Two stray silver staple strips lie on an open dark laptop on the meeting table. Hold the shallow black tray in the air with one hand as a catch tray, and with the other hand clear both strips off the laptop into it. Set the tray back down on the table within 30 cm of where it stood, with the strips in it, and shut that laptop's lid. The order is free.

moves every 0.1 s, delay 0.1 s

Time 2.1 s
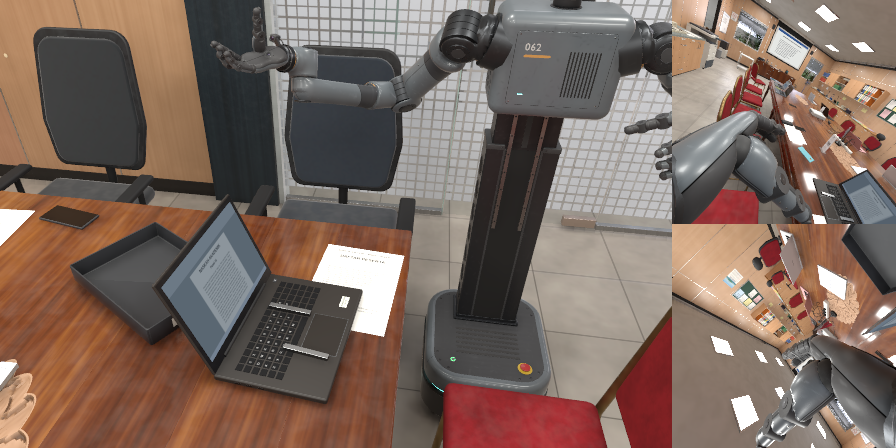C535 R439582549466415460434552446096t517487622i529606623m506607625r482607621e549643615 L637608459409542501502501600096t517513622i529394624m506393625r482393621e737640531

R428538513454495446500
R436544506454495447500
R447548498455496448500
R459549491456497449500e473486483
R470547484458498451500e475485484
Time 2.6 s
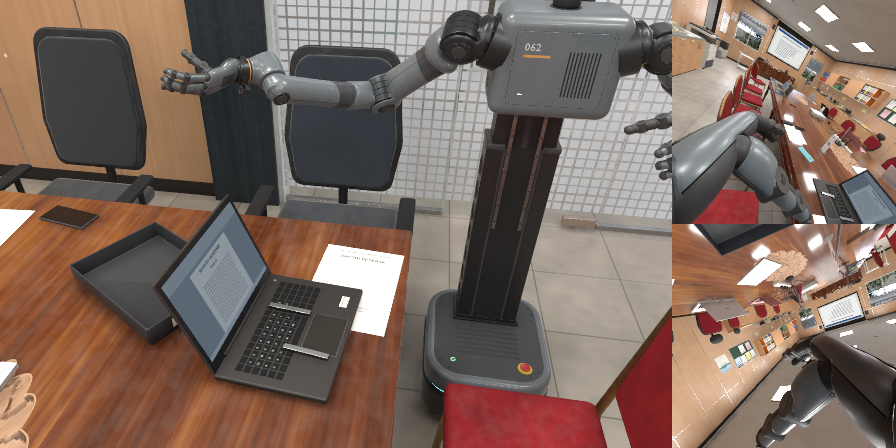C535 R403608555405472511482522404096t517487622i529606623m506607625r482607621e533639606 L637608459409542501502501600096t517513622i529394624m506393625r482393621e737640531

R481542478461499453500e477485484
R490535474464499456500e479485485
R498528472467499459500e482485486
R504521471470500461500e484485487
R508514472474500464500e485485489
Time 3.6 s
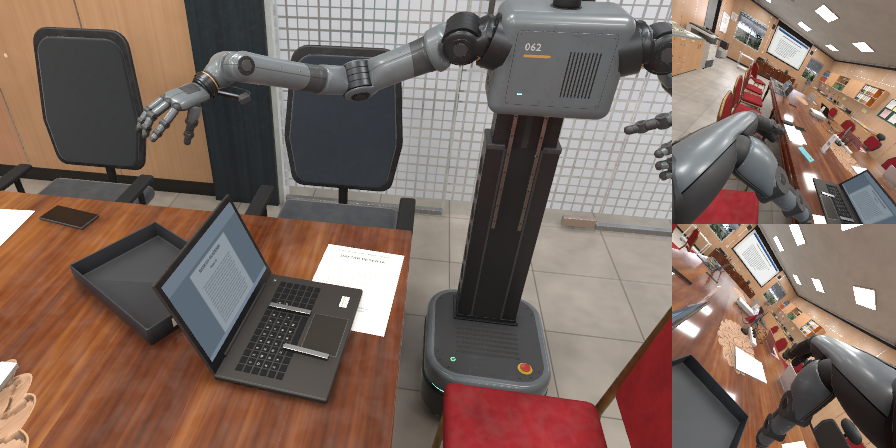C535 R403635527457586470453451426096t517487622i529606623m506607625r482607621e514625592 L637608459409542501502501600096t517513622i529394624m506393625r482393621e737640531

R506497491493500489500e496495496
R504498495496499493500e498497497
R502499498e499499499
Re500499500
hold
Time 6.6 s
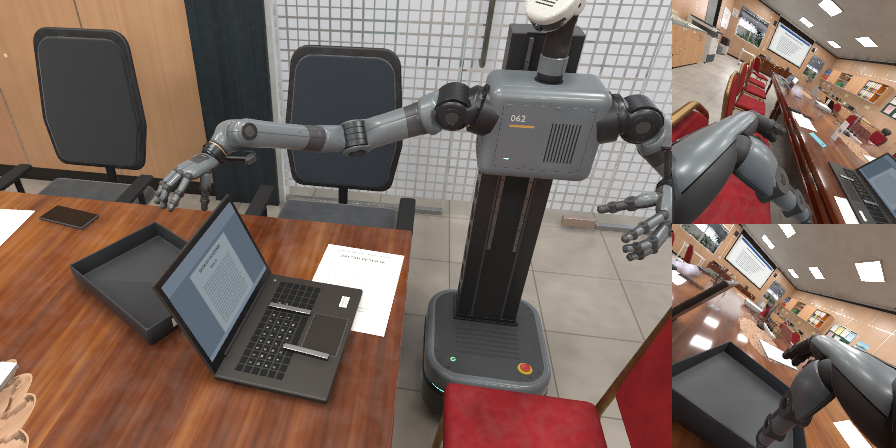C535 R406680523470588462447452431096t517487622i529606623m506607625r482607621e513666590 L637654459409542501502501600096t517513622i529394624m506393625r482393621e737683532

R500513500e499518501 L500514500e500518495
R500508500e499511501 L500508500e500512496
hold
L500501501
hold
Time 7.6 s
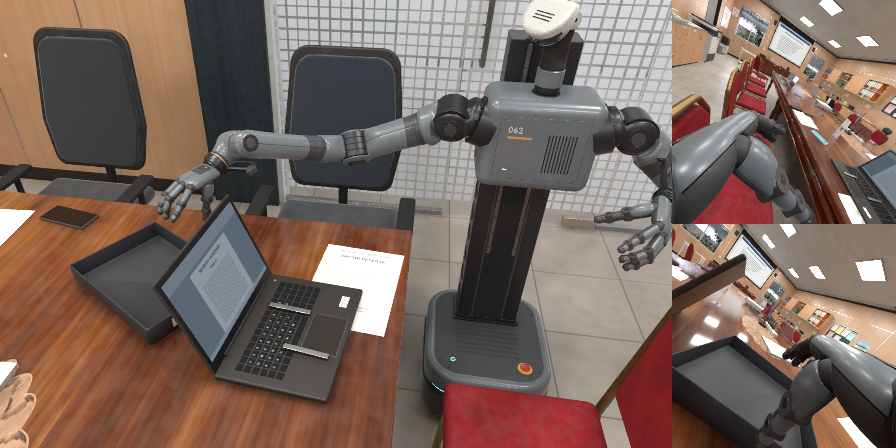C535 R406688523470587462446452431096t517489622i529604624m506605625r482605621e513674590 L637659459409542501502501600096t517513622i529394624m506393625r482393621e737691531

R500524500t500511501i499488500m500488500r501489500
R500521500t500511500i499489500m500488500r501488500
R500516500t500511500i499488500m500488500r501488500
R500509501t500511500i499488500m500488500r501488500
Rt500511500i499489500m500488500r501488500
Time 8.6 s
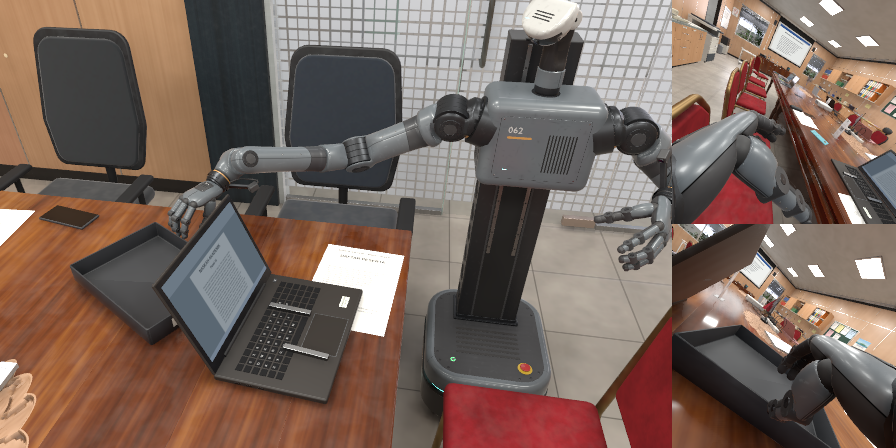C535 R406699523470587461446451431041t517518624i526575625m506575625r485575621e515678589 L637659459409542501502501600096t517513622i529394624m506393625r482393621e737691531

R498510497501500499500t500500499i500499500m500499500
R497518496t499500500
R498524497
R500525499i500501500
R500521500
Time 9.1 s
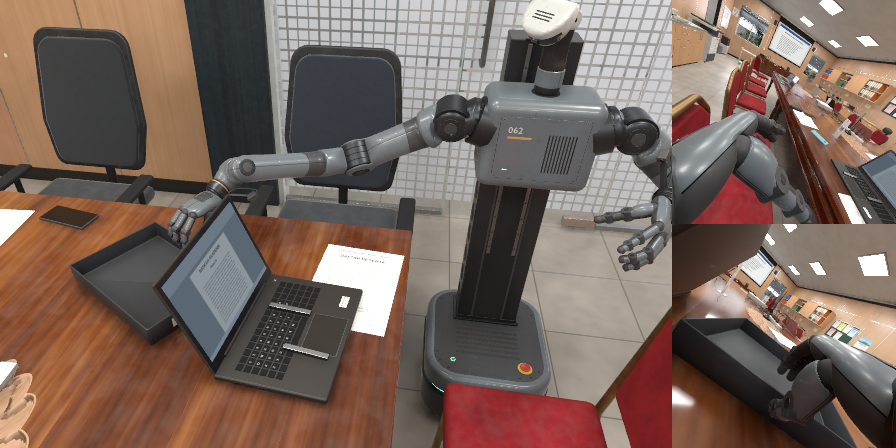C535 R405708521471588462446452431038t516519624i526573625m506574625r485575621e514679586 L637659459409542501502501600096t517513622i529394624m506393625r482393621e737691531

R500515501
R500508500
R500502500
hold
hold
hold
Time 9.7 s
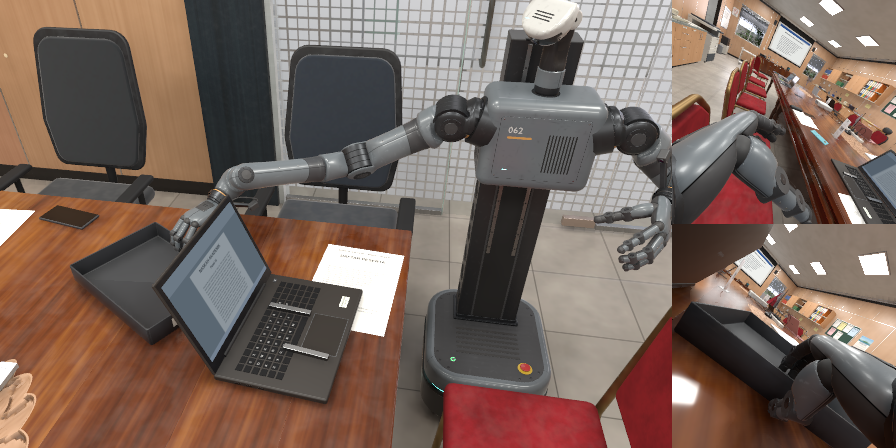C535 R405713521471588462446452431038t516519624i526574625m506574625r485575621e515681584 L637659459409542501502501600096t517513622i529394624m506393625r482393621e737691531

Rt500501500i500499500m500499500r500498500
Rt500505500i500495500m500495500r500495500
Rr500495500
Rt500505500i500495500m500495500r500495500
Rt500505500i500495500m500495500r500495500
Rt500504500i500495500m500495500r500494500
Rt500504500i500495500m500495500r501494500
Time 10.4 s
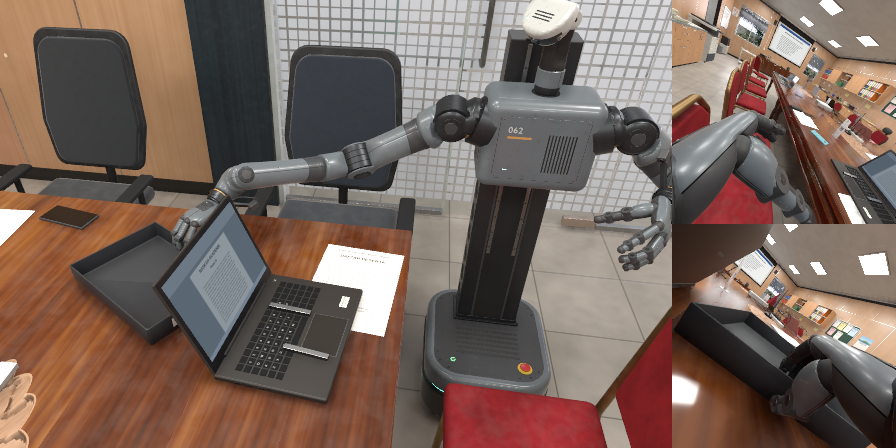C535 R405713521471588462446452431026t516525624i525568625m506567625r486568621e515681584 L637659459409542501502501600096t517513622i529394624m506393625r482393621e737691531

Rt500504500i499495500m500495500r501494500
Rt500505500i499495500m500495500r501494500
Rt500505500i499494500m500495500r501494500
Rt500505500i499494500m500495500r501494500
Rt500501500i499494500m500495500r501494500
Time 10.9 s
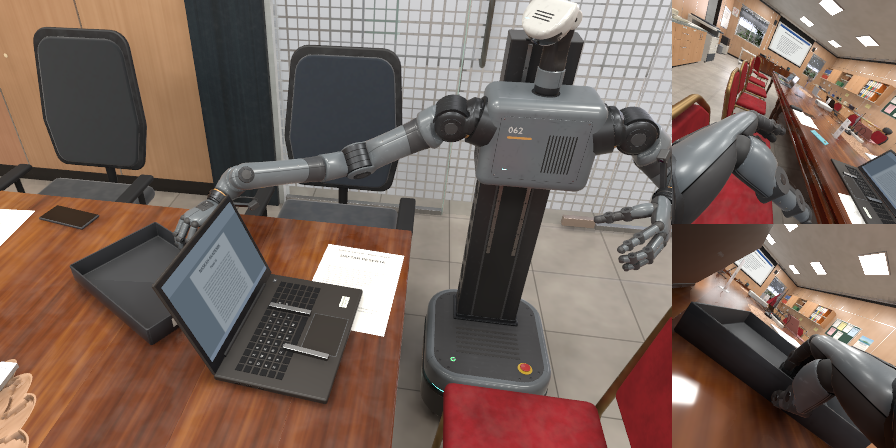C535 R405713521471588462446452431011t516532624i525560625m506560625r486558621e515681584 L637659459409542501502501600096t517513622i529394624m506393625r482393621e737691531

Ri499494500m500495500r500495500
Rt500503499i500497499r500496499
Rt502520493i499490495m500496497r500496499
Rt505534485i499483491m500493495r500495498
Rt506540479i498480490m500491495r501493497
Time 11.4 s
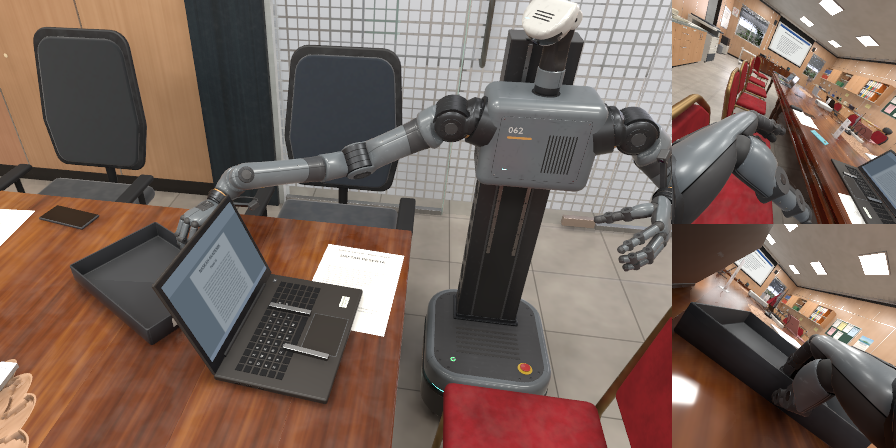C535 R405713521471588462446452431003t516534624i524553624m506553624r487552621e515681584 L637659459409542501502501600096t517513622i529394624m506393625r482393621e737691531

R500499500500500500500
Rt506537480m500491495r501492496
Ri498480490
hold
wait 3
R500498500
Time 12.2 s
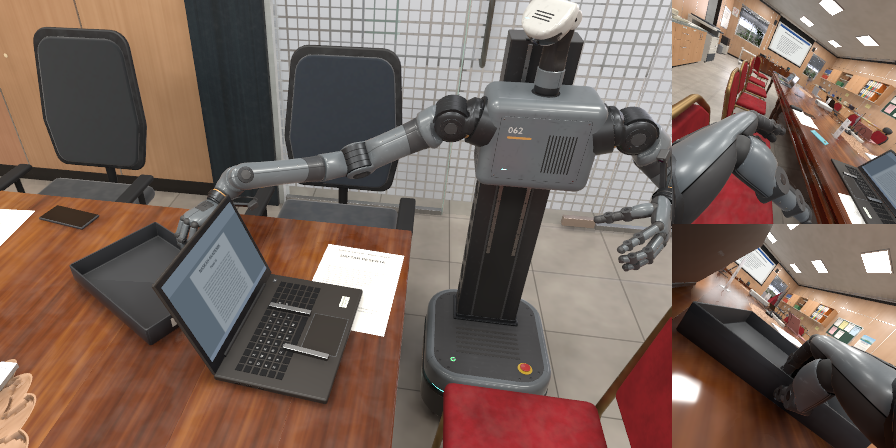C535 R405713521472588463445453430000t516537623i524553624m506552623r487552621e515681584 L637659459409542501502501600096t517513622i529394624m506393625r482393621e737691531

hold
hold
R498491501499501501500
R496485501499502501500
R493480502499504501500
R490477503499506501500
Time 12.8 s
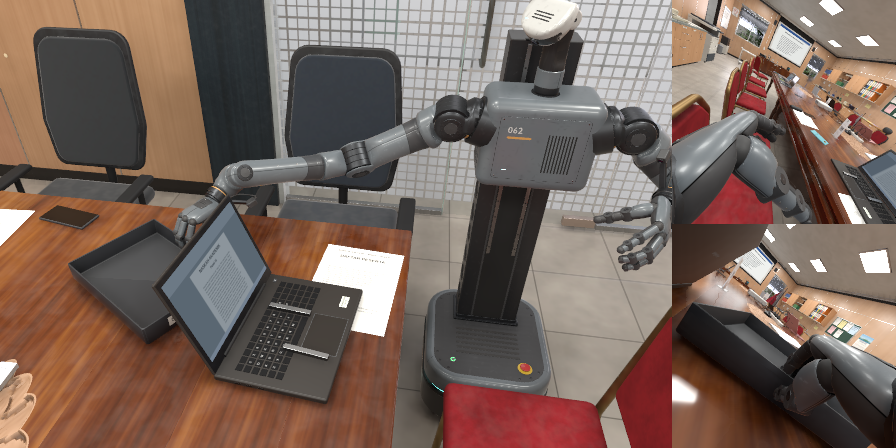C535 R404711522471588463444453431000t516537623i524553624m506552623r487552621e514680584 L637659459409542501502501600096t517513622i529394624m506393625r482393621e737691531

R486474504499508501500
R482473504498509502500
R482476504498509502500
R485479504499509501500
R492487503
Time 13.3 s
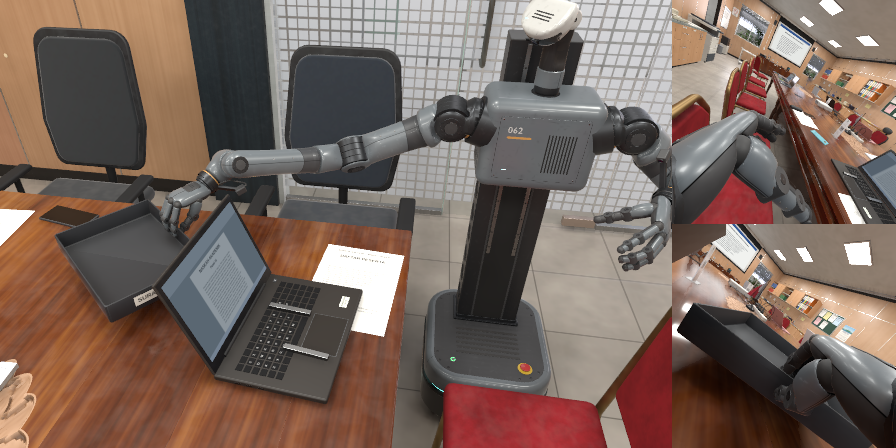C535 R395698524466588467435453440000t516537623i524553624m506552623r487552621e511674582 L637659459409542501502501600096t517513622i529394624m506393625r482393621e737691531

R498494501
R500497500499500502500
hold
R501496500 Lt500498501i500502501m500503500r500503500
R501484500 Lt500492502i499508501m500508500r501508500
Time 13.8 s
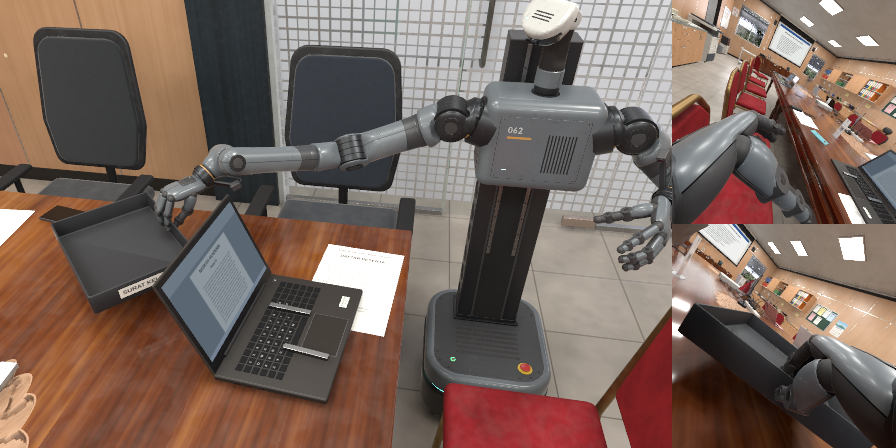C535 R393695525465588469432453443000t516537623i524553624m506552623r487551621e510673581 L637659459409542501502501600096t517513622i529394624m506393625r482393621e737691531

R501470500499499502500 Lt500489501i499511501m500512500r501512500
R501458501 Lt500490501i499511500m500512500r501512500
R501453501499499501500t507536481 Lt500488500i499511500m500512500r501512500
R501448501499499501500 Lt500488500i499512500m500512500r501512500
R501446500498498501500 Lt500489500i499512500m500512500r501512500
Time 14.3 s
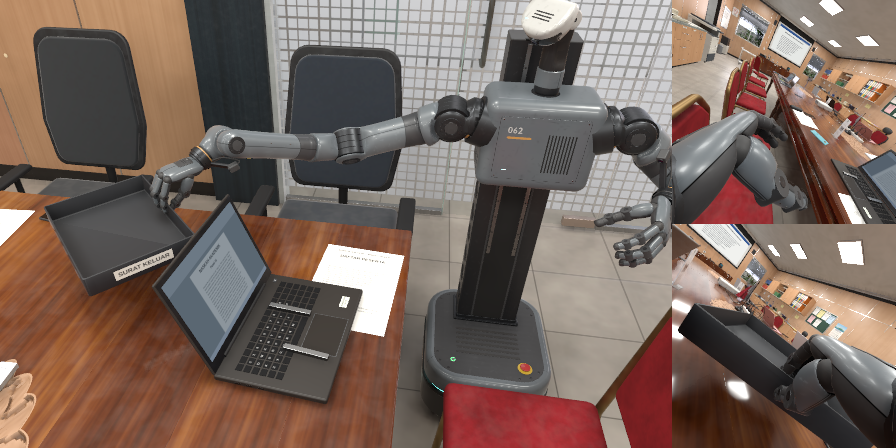C535 R393679525465588469433453442000t516537623i524553624m506552623r487552621e508667582 L637659459409542501502501600074t517499624i528409625m506408625r483409621e737691531

R504445499498497501500 Lt500489500i499511500m500512500r501512500
R510445495499496502500 Lt500490500i500505500m500505500r500505500
R519452489499494502500 Lt500492500i500505500m500505500r500505500
R528459482499492501500 Lt500498500i500504500m500504500r500503500
R536472477499490501500e500499507 Lt500502500i500501500m500501500
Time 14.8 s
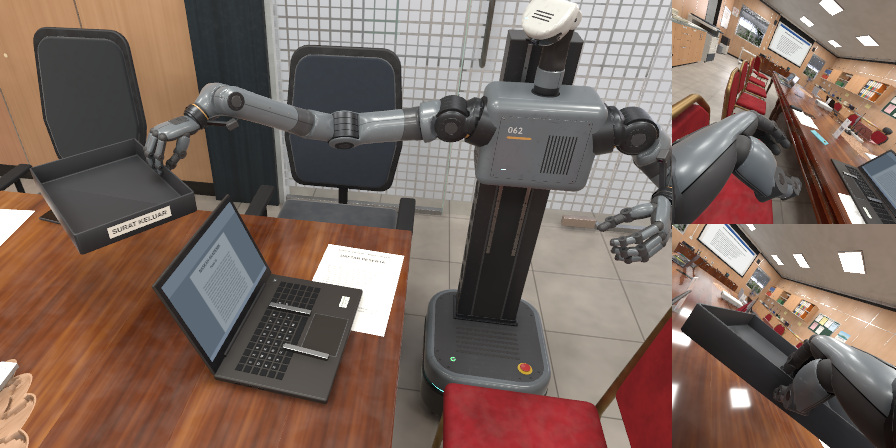C535 R397651522466588466438452439000t516537623i524553624m506552623r487551621e505655581 L637659459409542501502501600043t517483624i526423625m506423625r485423621e737691531

R541482473499488501500e502505507 Lt500493498i500505499m500502499e500500499
R543491472499487501500 Lt500498500i500501500m500501500
R545496470499486501500 Lt500495500i500503500m500502500
R544496470498487501500 Lt500502500i500499500m500500501
R545497470498487500500 Lt500501500i500499500
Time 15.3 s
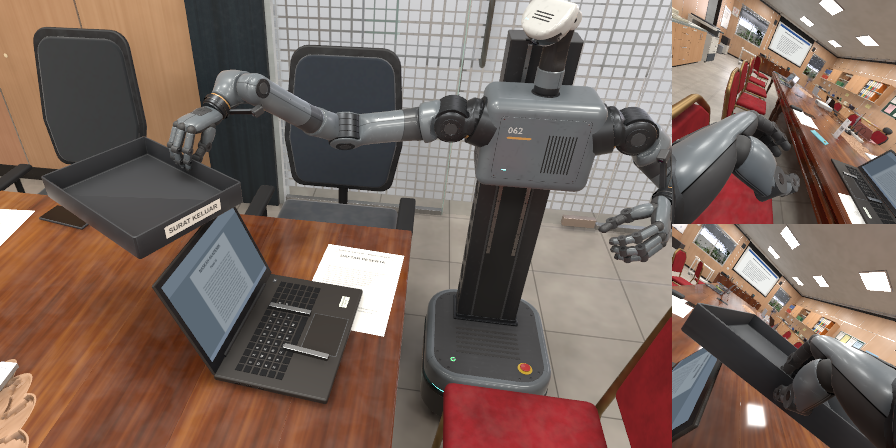C535 R419642507474588459453452426000t517537623i524553624m506552623r487551621e506658584 L637659459409542501502501600036t517479623i526427625m506426624r485425621e737691531

R546497470499487500500
R545497470499487500500
R545497470498487501500e499503496
R544498470498487501500
R545500471498486500500
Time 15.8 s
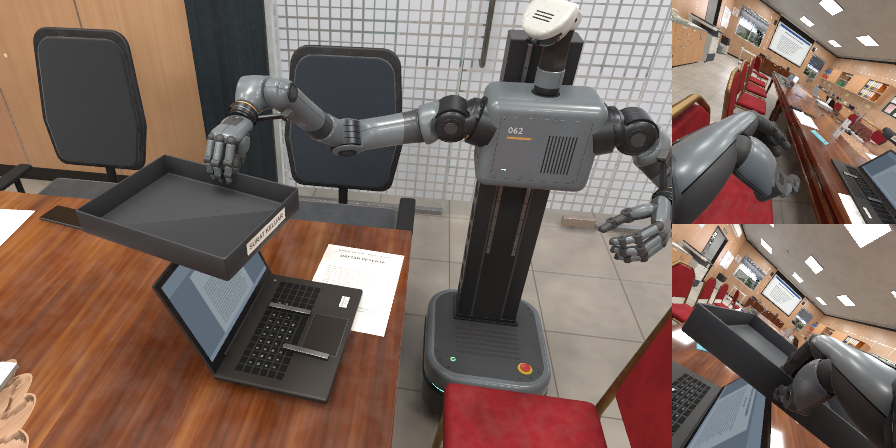C535 R443641489485588454472452417000t517537623i524553624m506552623r487551621e507662583 L637659459409542501502501600038t517480623i526426625m506426625r485425621e737691531

R545503471498486500500 L500500500
R545507473499486500500 L494501497496502498500
R545511475499486500500 L487502494493504496500
R543516476498486500500 L482504491490505494500
R543520477498486500500e503511495 L479505490488505492500
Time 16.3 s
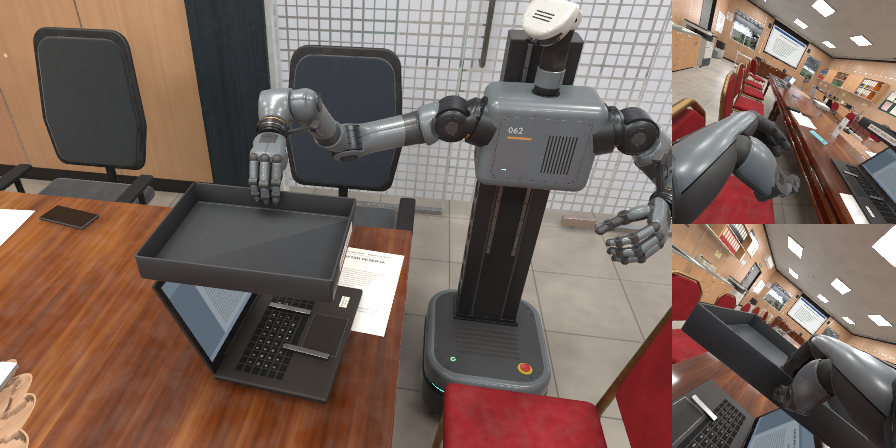C535 R468644473497588452494452412000t517537623i524553624m506552623r487551621e507665579 L634660458410545502505506600038t517480623i526426625m506426625r485425621e736690528

R542524479498486500500e504512497 L476506491487506491500
R541526481498487500500 L476507491487506491500
R541527482498487500500 L476507491487506491500
R541527482499486500500 L477507492486506491500
R540527482499486500500 L479508493486506491500
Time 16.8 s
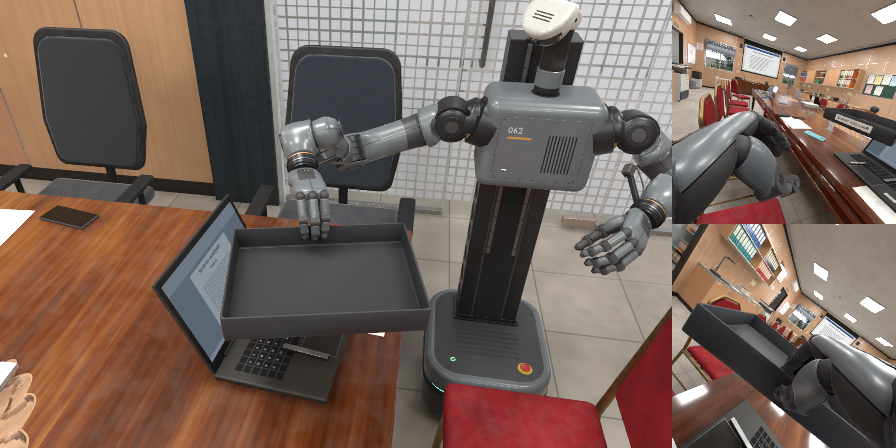C535 R491658461509587452517451414000t517537623i524553624m506552623r487551621e509671576 L621664452419559499519528594038t517480623i526426625m506426625r485425621e732688515

R541527482498486500500 L479509493487506490500e489497482
R541526481498487499500m500493496r501493496 L480509492487506490500
R541527481498487499500 L481509493486506490500
R541528481499487499500 L482509494486505490500
R540527481499487500500 L483509494486505490500
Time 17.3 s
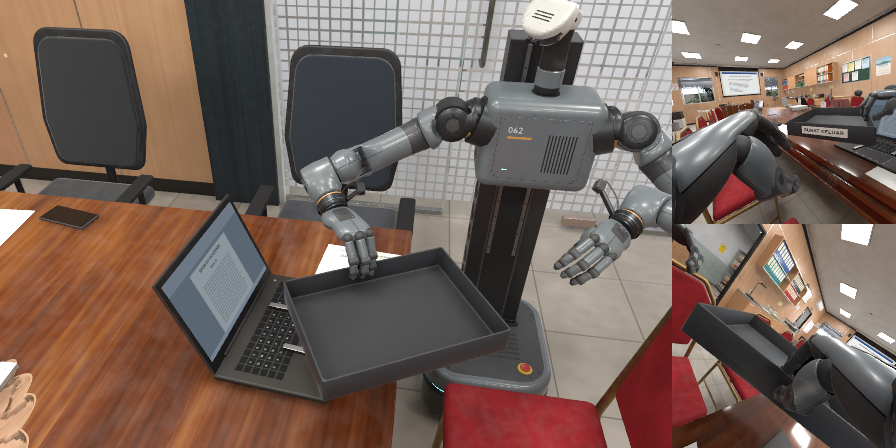C535 R514674450521587456538451421000t517537623i524553624m506552623r487551620e511677569 L610670448431572491537546581038t517480623i526426625m506426625r485425621e726685505

R538525483498487500500 L485509493487505490500
R537524483498487499500 L485509493486505490500
R533521485499489499500 L486508494487505491500
R528518487499491500500 L488509493487505491500e495489487
R522514490498493500500 L490508494488504492500e499482486
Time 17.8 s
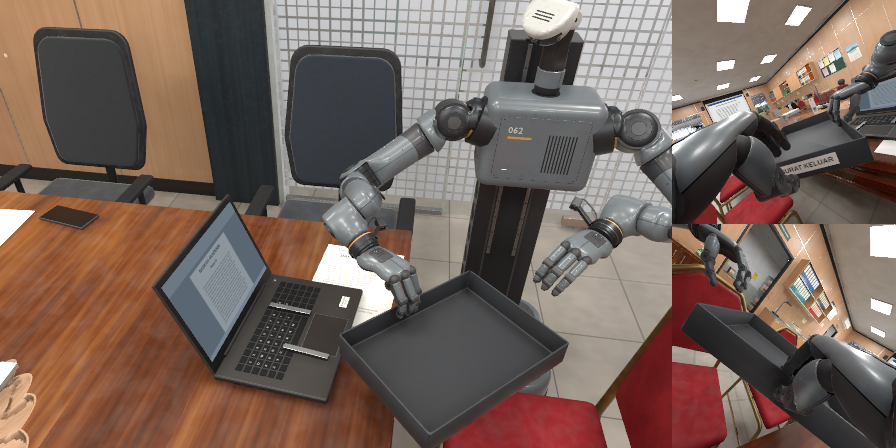C535 R535689439531588463556452433000t517537623i524553624m506552623r487551620e516683556 L602675444444579477554556563038t517480623i526426625m506426625r485425621e721681497

R518510493498494499500 L492507495490503492500e501479486
R510505497 L494505496492503494500e500483489
L496503497494503496500e500488493
L498502499497501497500e500493496
L500500501499500499500
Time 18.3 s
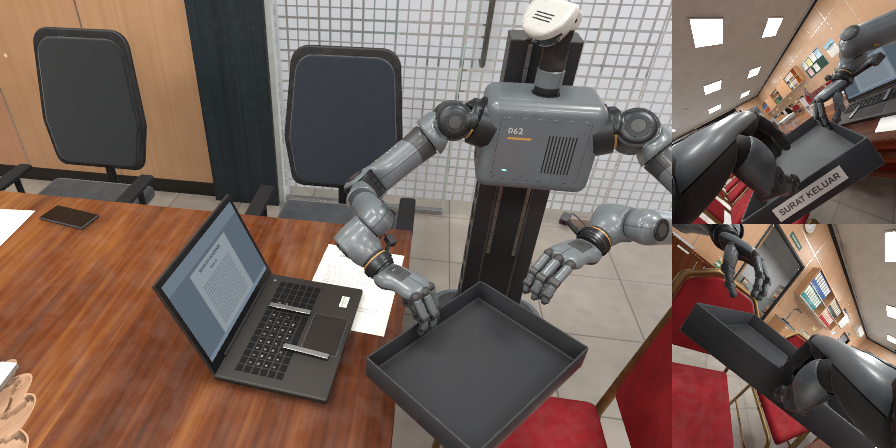C535 R543694436534588465562452438000t517537623i524553624m506552623r487551620e518685551 L598679440452581466565559548038t517480623i526426625m506426625r485425621e721672491

R500498500499500498500
hold
hold
L499509499499500501500e501499500
R500499501499500498500 L498519497497501501500e502499501
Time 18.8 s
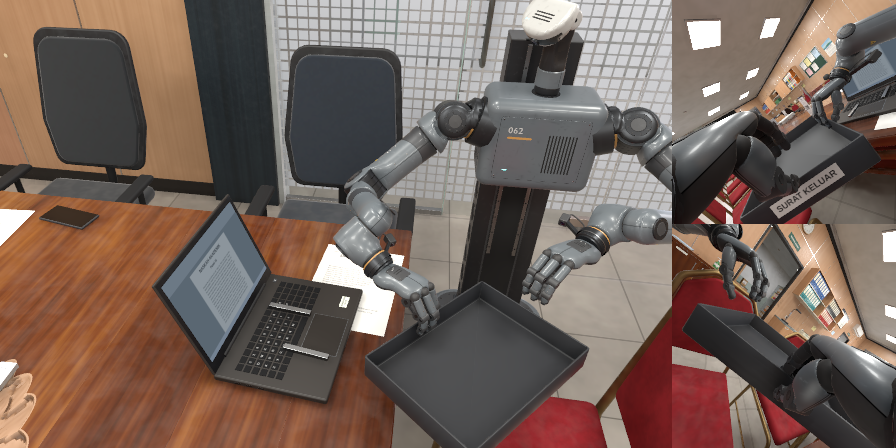C535 R542694436534587465561451438000t517537623i524553624m506552623r487551620e518685551 L598679440453581465565559548038t517480623i526426625m506426625r485425621e721671490

L499525498e501505504
L500528499e500510506
L500524500e500511506
L500517501e499508504
L501509501e500503502
